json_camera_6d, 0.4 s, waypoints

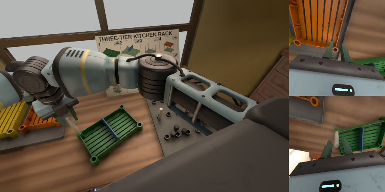R -277 89 489, 0 70 71, 75 -47 46, 32. L -405 64 595, 0 70 71, 97 -17 17, 24. Base. Camera 545, 0 -70 -71
{"right": {"position": [-0.277, 0.089, 0.489], "rotation": [-0.661, -0.535, 0.526, 0.751, -0.473, 0.461], "gripper": 0.032}, "left": {"position": [-0.405, 0.064, 0.595], "rotation": [-0.241, -0.690, 0.682, 0.971, -0.170, 0.170], "gripper": 0.024}, "base": [0.000, 0.000, 0.000]}

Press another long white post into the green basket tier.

{"right": {"position": [-0.255, 0.058, 0.464], "rotation": [-0.661, -0.534, 0.527, 0.751, -0.473, 0.462], "gripper": 0.032}, "left": {"position": [-0.405, 0.065, 0.596], "rotation": [-0.241, -0.689, 0.683, 0.971, -0.170, 0.170], "gripper": 0.024}, "base": [0.000, 0.000, 0.000]}
